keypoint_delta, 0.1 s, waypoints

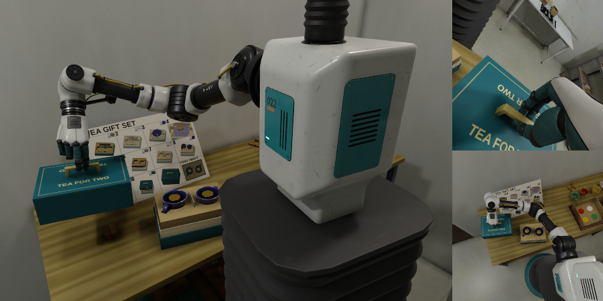R -416 406 777, -14 99 -4, 37 1 -93, 8, tips 15 34 124, 23 56 126, 6 57 125, -10 43 56, -22 42 51. Base. Camera 673, -1 43 90, 100 3 0

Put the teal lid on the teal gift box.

R507496500501500494496500508t503520493i498487495m500492495r500500500l501499500 B445523478
